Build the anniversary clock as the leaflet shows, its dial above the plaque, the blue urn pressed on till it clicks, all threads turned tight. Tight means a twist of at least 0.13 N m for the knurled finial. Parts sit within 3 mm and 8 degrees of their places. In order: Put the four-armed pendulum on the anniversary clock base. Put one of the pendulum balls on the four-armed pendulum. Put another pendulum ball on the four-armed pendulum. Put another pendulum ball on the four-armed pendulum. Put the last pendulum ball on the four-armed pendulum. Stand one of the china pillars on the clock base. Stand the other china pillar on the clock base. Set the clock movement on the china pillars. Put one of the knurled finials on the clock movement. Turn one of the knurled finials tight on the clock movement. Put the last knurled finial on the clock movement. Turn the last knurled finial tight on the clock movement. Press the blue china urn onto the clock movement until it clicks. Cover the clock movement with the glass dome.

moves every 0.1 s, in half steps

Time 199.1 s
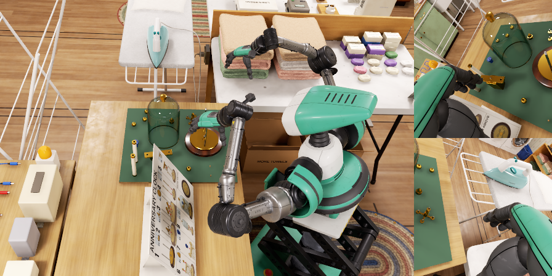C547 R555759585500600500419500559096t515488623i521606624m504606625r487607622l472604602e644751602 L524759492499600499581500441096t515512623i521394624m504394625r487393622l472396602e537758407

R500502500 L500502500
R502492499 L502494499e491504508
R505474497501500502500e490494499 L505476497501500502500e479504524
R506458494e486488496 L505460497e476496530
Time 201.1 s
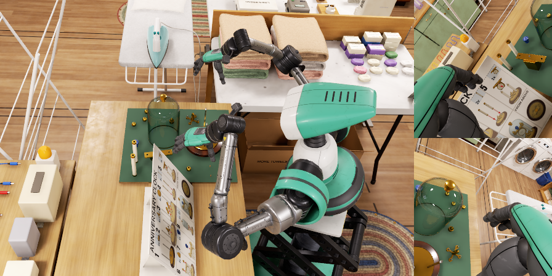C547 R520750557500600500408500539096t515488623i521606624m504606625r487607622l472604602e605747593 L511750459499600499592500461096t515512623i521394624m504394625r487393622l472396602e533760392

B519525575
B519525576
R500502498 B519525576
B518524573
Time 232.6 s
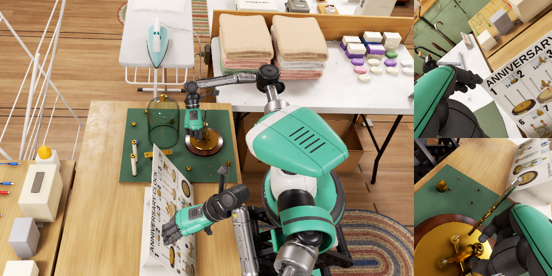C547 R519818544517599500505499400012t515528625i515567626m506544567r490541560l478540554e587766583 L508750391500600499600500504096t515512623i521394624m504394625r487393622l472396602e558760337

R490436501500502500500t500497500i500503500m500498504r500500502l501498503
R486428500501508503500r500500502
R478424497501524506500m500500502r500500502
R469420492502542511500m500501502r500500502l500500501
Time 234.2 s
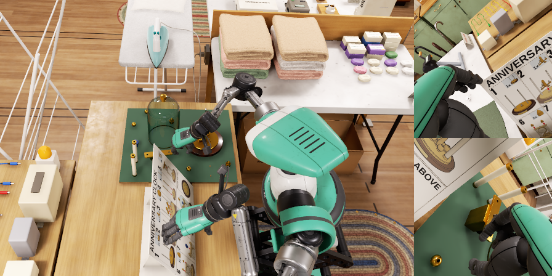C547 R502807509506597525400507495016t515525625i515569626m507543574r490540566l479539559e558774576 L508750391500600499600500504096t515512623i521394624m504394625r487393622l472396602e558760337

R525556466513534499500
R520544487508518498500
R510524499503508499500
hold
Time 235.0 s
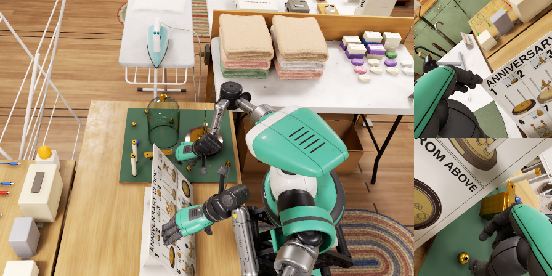C547 R506817505511595529401507512016t515525625i515569626m507543574r490540566l479539559e549780570 L508750390500600499600500504096t515512623i521394624m504394625r487393622l472396602e558760337

R514552519
R511548517
R507538512
R503524507
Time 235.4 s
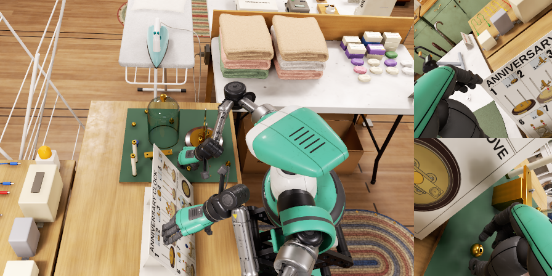C547 R508827508511595529401508512016t515525625i515569626m507543574r490540566l479539559e554782573 L508750391500600499600500504096t515512623i521394624m504394625r487393622l472396602e558760337

R501512503
hold
hold
R503502502
R505500503t500505500i500497500
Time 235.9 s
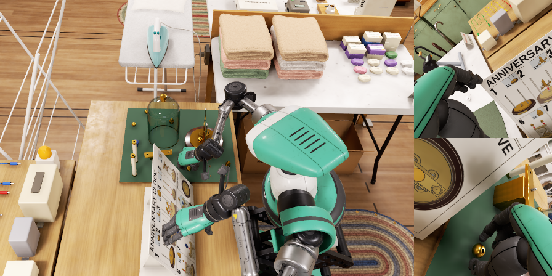C547 R508828508510595529401507512016t515525625i515569626m507543574r490540566l479539559e555782573 L508750391500600499600500504096t515512623i521394624m504394625r487393622l472396602e558760337

Rt500507500i500494500
R501502503
Rt500506500i500494500
Rt500506500i500493500
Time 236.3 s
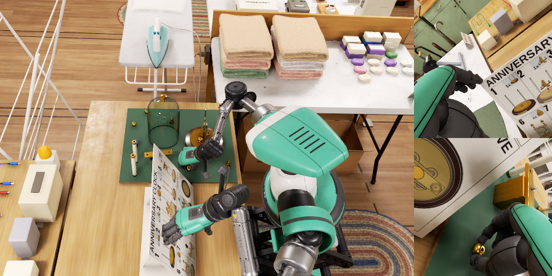C547 R508828508511595529401507512007t515531625i515564626m507543574r490540566l479539559e555782573 L508750391500600499600500504096t515512623i521394624m504394625r487393622l472396602e558760337

R502502501t500504499i500496499
Rt501508497i502492497m500500498r500500498l500500498
Rm500500497r500500497l501500497
Rt501511497i502490497
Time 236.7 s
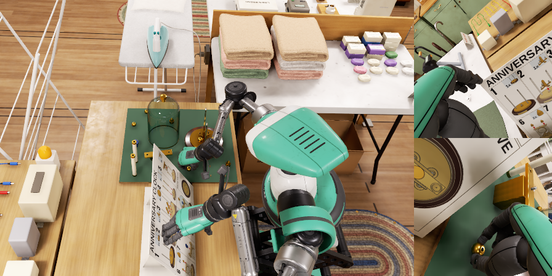C547 R508828508511595529401507512005t515533625i516563626m507543573r491540564l479539558e555782573 L508750391500600499600500504096t515512623i521394624m504394625r487393622l472396602e558760337

Ri501490498m500500497r500500497l501501497
Rm500500497r500500497
R501498503
R501478503m500500497r499500497l500500498
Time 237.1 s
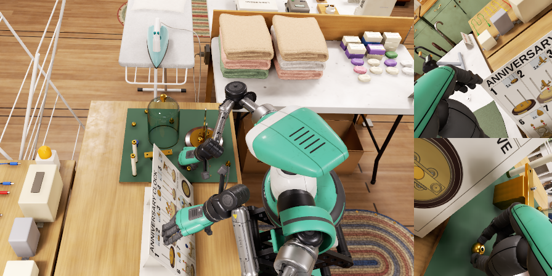C547 R508828508511595529401507512005t515533625i516563626m507543569r491540561l479540555e555782573 L508750391500600499600500504096t515512623i521394624m504394625r487393622l472396602e558760337

R498454506500498500500
R488434521501490498500t500509498m500500497r500501498l500500498
R477424538501480498500
R475420556501472498500
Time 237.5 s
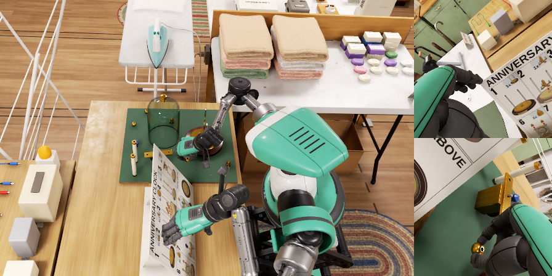C547 R506816511510595531401508507005t515533625i515563626m507543566r490540558l479540553e558776576 L508750390500600499600500504096t515512623i521394624m504394625r487393622l472396602e558760337

R481420569501466498500m500501498r499501499l500501499
R491420575501462498500
R499422578501460498500
R512424580501460498500
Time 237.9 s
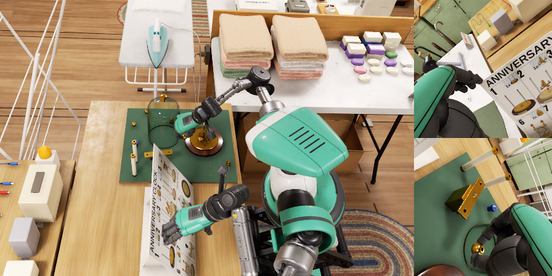C547 R502797528502594534403510478005t515533625i516562626m507544564r490541557l478541552e578767582 L508750391500600499600500504096t515512623i521394624m504394625r487393622l472396602e558760337

R524428580501460498500
R538436580503460499500e604486499
R551446579503462499500
R558468567501470498500
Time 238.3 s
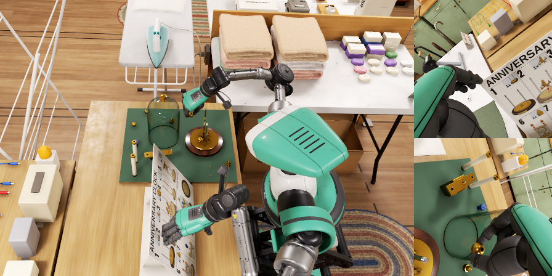C547 R509782545492594534414511451005t515533625i515562626m507544564r490541557l478541552e601763582 L508750391500600499600500504096t515512623i521394624m504394625r487393622l472396602e558761337

R560492551501478498500
R544522531501486498500
R525546517501492498500
R510562507
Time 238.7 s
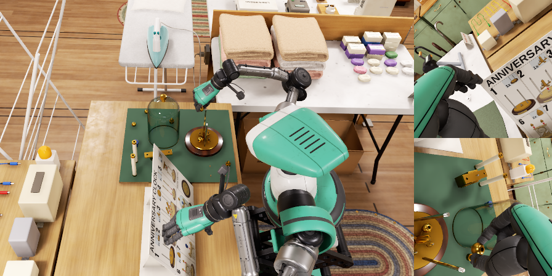C547 R519785553489593534420512441005t515533625i515562626m507544564r490541557l478541552e617763578 L508750391500600499600500504096t515512623i521394624m504394625r487393622l472396602e558760337

R502570504e523504491
R501572503
R502570501
R502570501
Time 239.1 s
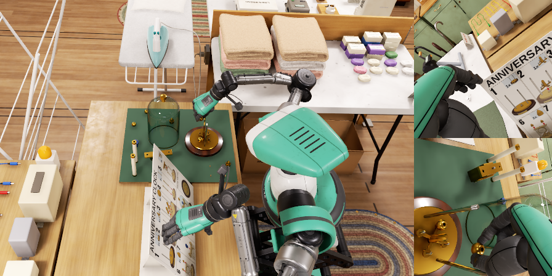C547 R519800553489594534420512441005t515533625i515562626m507544564r490541557l478541552e621763576 L508750391500600499600500504096t515512623i521394624m504394625r487393622l472396602e558760337

R500568500
R500560500
R502550501
R502530501
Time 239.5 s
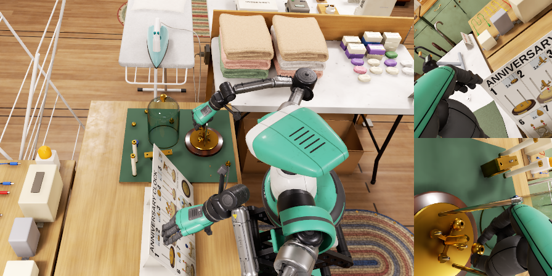C547 R519813553489594534420512441005t515533625i515562626m507544564r490541557l478541552e623761576 L508750391500600499600500504096t515512623i521394624m504394625r487393622l472396602e558760337

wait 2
R502502501
hold
R501506498
R499508497
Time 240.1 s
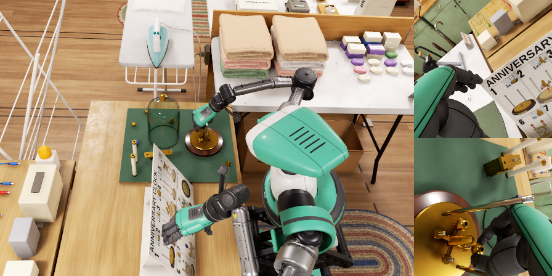C547 R519814552489594534420512441005t515533625i515562626m507544564r490541557l478541552e623761576 L508750391500600499600500504096t515512623i521394624m504394625r487393622l472396602e558760337

R501508498
R500510500
R502510501e500506500
R502510501
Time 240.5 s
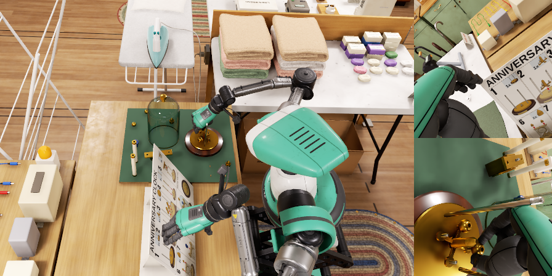C547 R519816552489594534420512441005t515533625i515562626m507544564r490541557l478541552e622762576 L508750391500600499600500504096t515512623i521394624m504394625r487393622l472396602e558760337

R502510501502500501500
R502510501
R502508501
hold
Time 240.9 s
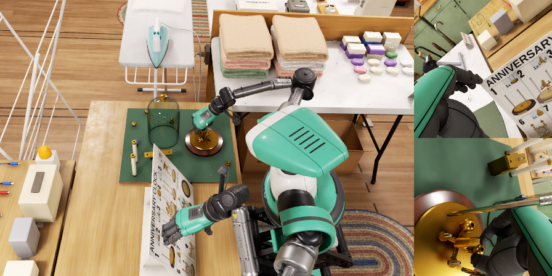C547 R519817552489593534420512441005t515533625i515562626m507544564r490541557l478541552e622762576 L508750391500600499600500504096t515512623i521394624m504394625r487393622l472396602e558760337

hold
hold
R501504503
R501508503t501507498i501492498r500501500
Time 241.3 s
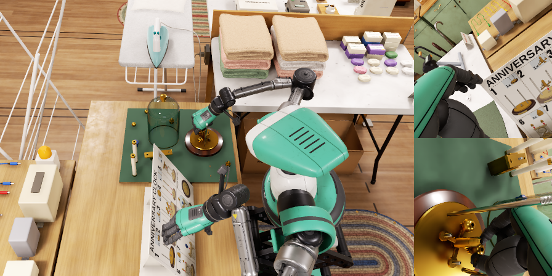C547 R519818552489593534420512441005t515533625i515562626m507544564r490541557l478541552e622762576 L508750391500600499600500504096t515512623i521394624m504394625r487393622l472396602e558760337

R502510501t500502499i500497499
R503510502t500499500i500501500r500499500
Rt500499500r500499500
Rt500498500i500502500
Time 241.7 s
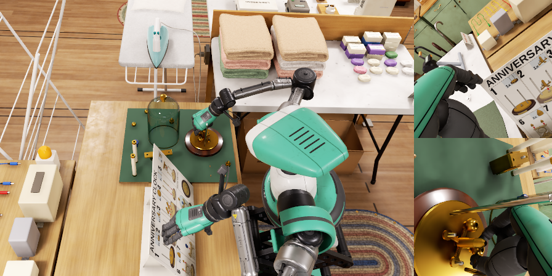C547 R519819552489593534420512441008t515532625i515564626m507544564r490541557l478541552e622761576 L508750391500600499600500504096t515512623i521394624m504394625r487393622l472396602e558760337

Rt500498500i500502500
Rt500495500i500505500m500500502r500500501l500500501
Rt500497499i500502499m500498504r500499504l501498503
Ri500500499m500497505l501498506
R500498500m500500506
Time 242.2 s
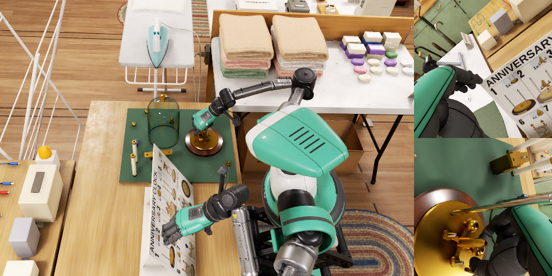C547 R519819552489593534420512441012t515528624i515567626m507543568r490540561l479539555e622761576 L508750391500600499600500504096t515512623i521394624m504394625r487393622l472396602e558760337

R500476500i500499500m499501505r500500502
R501452498t500501500r500500502l500500502
R501436498m500500502r500500502l500500502e502510501
R502428497m500500502r500500502e495512504
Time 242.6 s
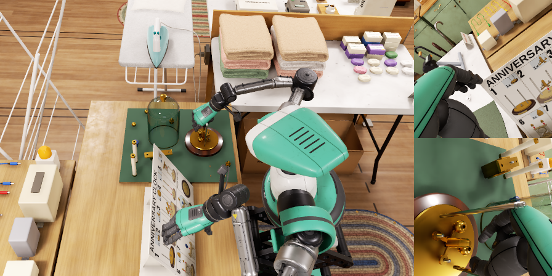C547 R519812552489593534420512441012t515528624i516566626m506543572r490540563l479539558e623762575 L508750391500600499600500504096t515512623i521394624m504394625r487393622l472396602e558760337

R502424497r500500502e488508507
R501424498498500499500r500500502e482506510
R499424497
R499424497
